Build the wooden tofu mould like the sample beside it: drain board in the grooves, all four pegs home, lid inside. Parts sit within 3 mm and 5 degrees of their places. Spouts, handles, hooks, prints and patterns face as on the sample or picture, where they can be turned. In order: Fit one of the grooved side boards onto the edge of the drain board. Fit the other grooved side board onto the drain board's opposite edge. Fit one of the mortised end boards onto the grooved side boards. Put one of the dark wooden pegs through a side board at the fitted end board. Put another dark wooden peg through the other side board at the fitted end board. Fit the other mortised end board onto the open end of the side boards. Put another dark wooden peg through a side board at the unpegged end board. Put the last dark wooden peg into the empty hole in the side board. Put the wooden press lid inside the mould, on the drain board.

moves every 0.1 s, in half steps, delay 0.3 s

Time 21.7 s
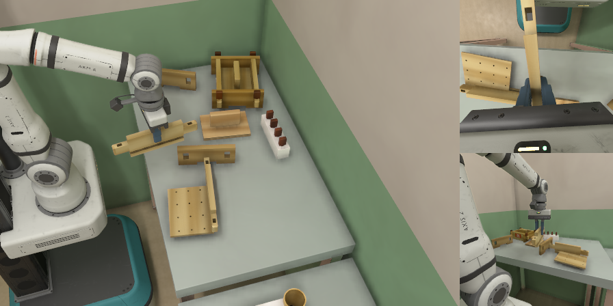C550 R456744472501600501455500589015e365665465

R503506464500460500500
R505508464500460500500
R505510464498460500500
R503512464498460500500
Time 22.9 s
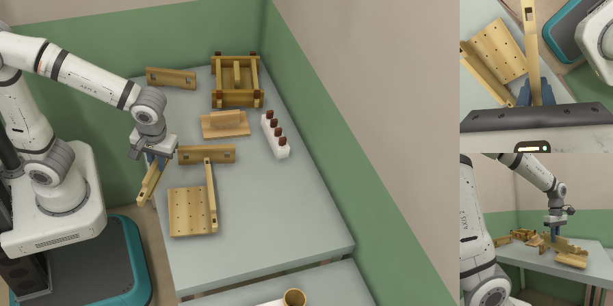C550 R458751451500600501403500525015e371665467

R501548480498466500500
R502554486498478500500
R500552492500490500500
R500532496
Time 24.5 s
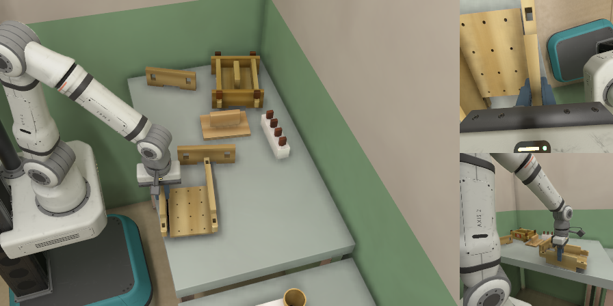C550 R461774444501600501401501487015e386665464

hold
R500502500
hold
R500500500
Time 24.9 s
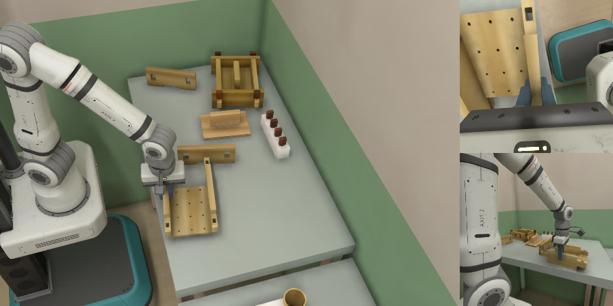C550 R463774445500600500401500487015e388665464

hold
hold
hold
R500500500500500500510
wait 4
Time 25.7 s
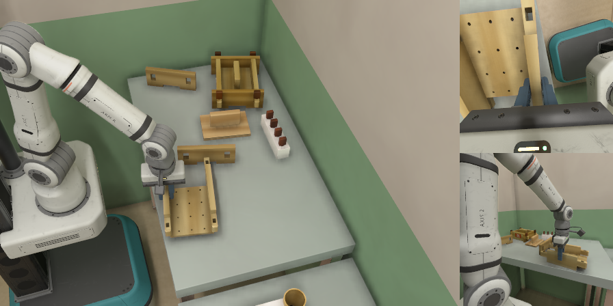C550 R463774445500600500401501487023e388665464

hold
R500476500500500500519
R502454502500502500500
R506440508500512500500
R512444514500524500500
R515454520500534500500
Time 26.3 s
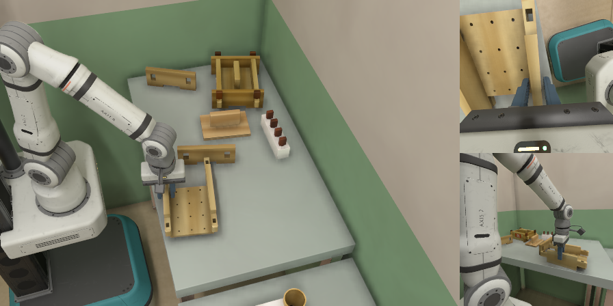C550 R463772445500600500401500487025e387665464

R517466524500538500500
R519474528500540500500
R521478531500540500500
R521482533500540500500
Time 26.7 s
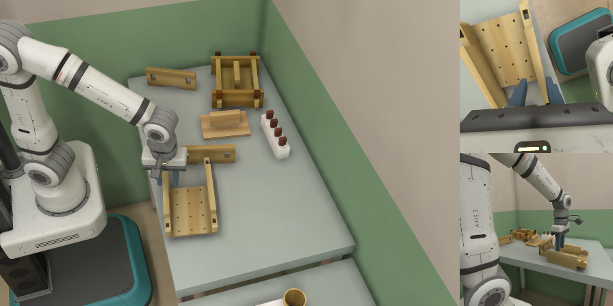C550 R465761448501600500400501505038e382664465

R523488535502540500500
R523492535502540500500
R525494535500540500500
R525494535500540500500
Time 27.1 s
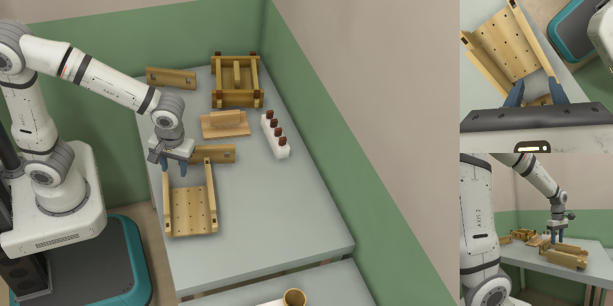C550 R469757454501600500406501533044e383664465

R523496537500540500500
R523498537500540500500
R525500537500540500500
R525500535502542500500
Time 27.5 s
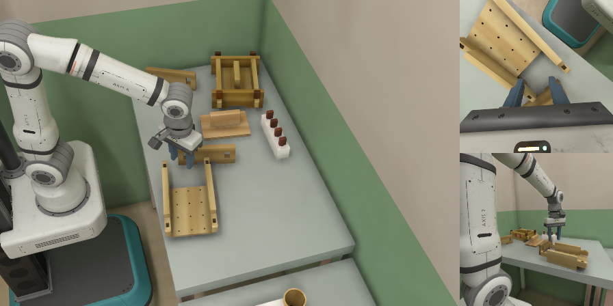C550 R474755462501600500419501559044e387665465

R525502535502540500500
R523502535500540500500
R523502537500540500500
R523504537500540500500
